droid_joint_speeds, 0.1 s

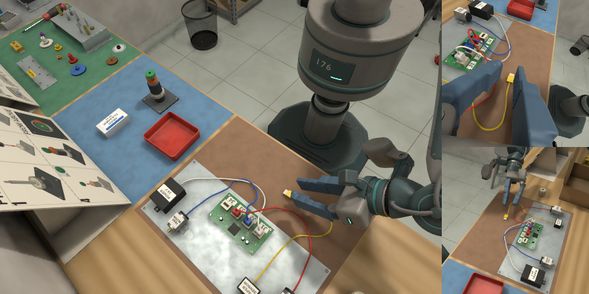R joints -31 60 71 -48 82 -39, 637 157 71, 9 -80 -59, -100 -7 -6, 24. Torso joints 145. Camera 919 219 650, -37 -39 -84, -62 78 -9

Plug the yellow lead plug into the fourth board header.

[-0.06, 0.30, -0.22, -0.11, 0.32, -0.33, 0.73, 0.000]
